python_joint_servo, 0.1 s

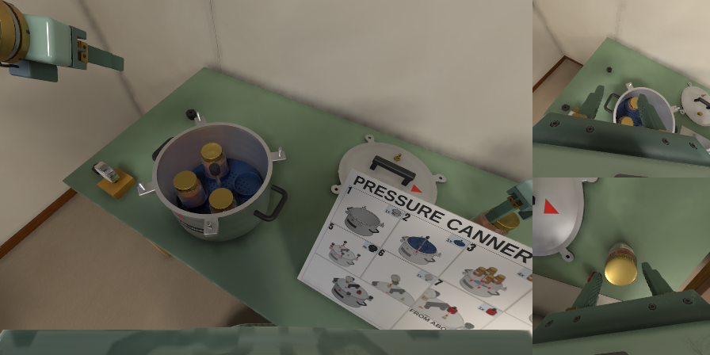R joints 42 83 -59 89 107 -80 -156, 373 -549 107, -1 0 -100, 9 -100 0, 70. L joints 80 70 -58 128 88 -85 -111, 511 272 393, 71 -18 -68, -24 -97 0, 59. Torso joints 354. Base. Head 0 56. Camera 131 0 619, 56 0 -83, 0 -100 0
right.servo_j([0.734, 1.443, -1.032, 1.558, 1.862, -1.393, -2.727])
right.gripper.move(0.070)
left.servo_j([1.394, 1.217, -1.019, 2.229, 1.537, -1.475, -1.942])
left.gripper.move(0.059)
torso.move(0.354)
base.move(0.000, 0.000, 0.000)
head.move(0.000, 0.978)

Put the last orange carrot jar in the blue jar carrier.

right.servo_j([0.712, 1.414, -1.041, 1.529, 1.828, -1.350, -2.743])
head.move(0.000, 0.979)
